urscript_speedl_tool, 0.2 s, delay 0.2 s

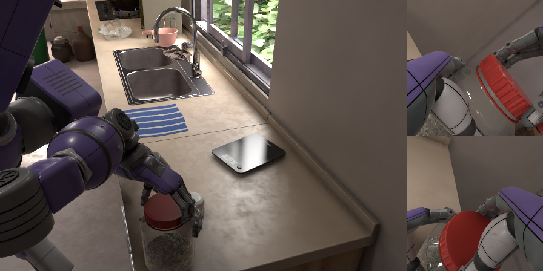R -84 575 624, 0 100 0, 95 0 -30, 95, tips 16 -10 124, 21 100 125, 3 101 125, -12 96 121. L -87 633 633, -25 10 -96, -97 0 25, 96, tips 15 12 122, 21 -116 118, 4 -116 120, -13 -114 117. Camera 742, 0 52 85, 100 0 0

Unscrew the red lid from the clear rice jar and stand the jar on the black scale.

speedl(in_tool([-0.002, -0.008, -0.001, 0.00, 0.01, -1.82]), a=5) # right
rq_move(42) # right
set_thumb([-0.006, -0.001, 0.001]) # right
set_index([0.000, 0.000, 0.000]) # right
set_middle([0.000, 0.000, 0.000]) # right
set_ring([0.000, 0.000, 0.000]) # right
speedl(in_tool([0.000, 0.000, 0.000, 0.00, 0.00, 0.00]), a=5) # left
rq_move(0) # left
set_thumb([0.000, 0.000, 0.000]) # left
set_index([0.000, 0.000, 0.000]) # left
set_middle([0.000, 0.000, 0.000]) # left
set_ring([0.000, 0.000, 0.000]) # left
